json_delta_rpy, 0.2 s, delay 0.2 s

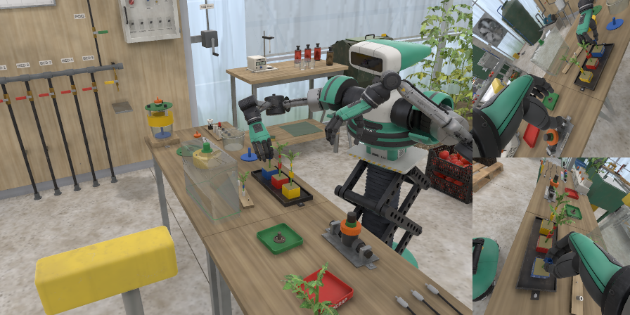R 477 -222 107, -22 9 -97, 51 86 -3, 5, tips 15 35 125, 22 57 126, 4 53 123, -12 78 121, -27 80 109. L 496 141 279, 7 -1 -100, -64 76 -5, 58, tips 15 -10 124, 21 -83 126, 4 -83 126, -12 -84 122, -28 -85 109. Base. Camera 1436 803 743, -56 -72 -42, -78 63 -5

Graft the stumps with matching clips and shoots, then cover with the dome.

{"right": {"position": {"x": -0.5, "y": -0.2, "z": -0.5}, "grip": 0.08, "thumb": {"thumb_x": -0.5, "thumb_y": -2.1, "thumb_z": 0.4}, "index": {"index_x": 0.1, "index_y": 3.1, "index_z": 0.4}, "middle": {"middle_x": -0.2, "middle_y": 3.7, "middle_z": 1.0}, "ring": {"ring_x": 0.0, "ring_y": 1.3, "ring_z": 0.0}, "little": {"little_x": -0.1, "little_y": 1.3, "little_z": 0.0}}}
